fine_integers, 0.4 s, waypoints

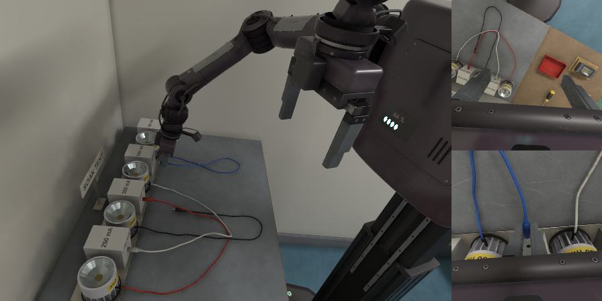R 420 -536 50, 14 -6 -99, 35 94 0, 10. L 306 -48 502, 0 0 -100, 0 100 0, 110. Base. Camera 564 217 719, -35 -71 -61, -93 35 13
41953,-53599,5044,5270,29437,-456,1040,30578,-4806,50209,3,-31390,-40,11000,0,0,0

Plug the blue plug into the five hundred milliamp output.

42281,-53689,5060,5271,29333,-441,39,30429,-4821,50247,2,-31407,-21,11000,48,-36,0
